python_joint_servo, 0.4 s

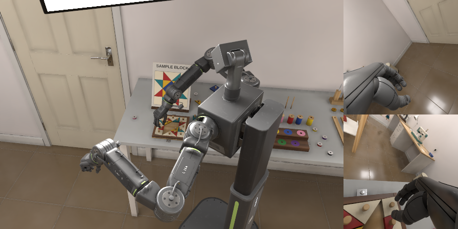R joints 93 31 -118 106 83 -26 2, 454 -3 67, 0 0 -100, 26 96 0, 17, tips 12 24 105, 20 54 106, 6 54 106, -8 35 51, -18 34 46. L joints 106 114 -91 118 80 -69 17, 360 520 247, 1 0 -100, -98 -21 -1, 17, tips 13 -25 104, 20 -54 105, 5 -54 105, -8 -33 56, -18 -33 50. Torso joints 766. Base. Camera -379 920 1200, 48 -59 -65, -78 -63 -1
right.servo_j([1.617, 0.544, -2.060, 1.854, 1.441, -0.461, 0.043])
right.gripper.move(0.017)
right.move_thumb(0.012, 0.024, 0.105)
right.move_index(0.020, 0.054, 0.106)
right.move_middle(0.006, 0.054, 0.106)
right.move_ring(-0.008, 0.035, 0.051)
right.move_little(-0.018, 0.034, 0.046)
left.servo_j([1.853, 1.987, -1.591, 2.060, 1.399, -1.206, 0.295])
left.gripper.move(0.017)
left.move_thumb(0.013, -0.025, 0.104)
left.move_index(0.020, -0.054, 0.105)
left.move_middle(0.005, -0.054, 0.105)
left.move_ring(-0.008, -0.033, 0.056)
left.move_little(-0.018, -0.033, 0.050)
torso.move(0.766)
base.move(0.000, 0.000, 0.000)

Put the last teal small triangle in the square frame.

right.servo_j([1.649, 0.874, -2.095, 2.025, 1.651, -0.513, -0.384])
right.move_thumb(0.012, 0.025, 0.105)
right.move_middle(0.005, 0.053, 0.106)
right.move_ring(-0.008, 0.034, 0.056)
right.move_little(-0.017, 0.032, 0.049)
left.servo_j([1.849, 1.990, -1.602, 2.061, 1.393, -1.193, 0.295])
left.move_thumb(0.013, -0.024, 0.105)
left.move_index(0.019, -0.055, 0.105)
torso.move(0.770)
